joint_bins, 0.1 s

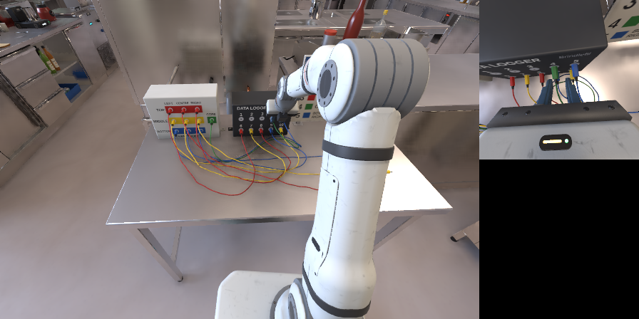R joints -3 23 99 2 26 -3, 701 37 124, 52 4 -85, 7 -100 -1, 24. Torso joints 438. Base. Head 3 46. Camera 3 155 591, 70 4 -72, 5 -100 0

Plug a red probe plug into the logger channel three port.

129 124 136 111 126 153 57 128 128 128 128 128 128
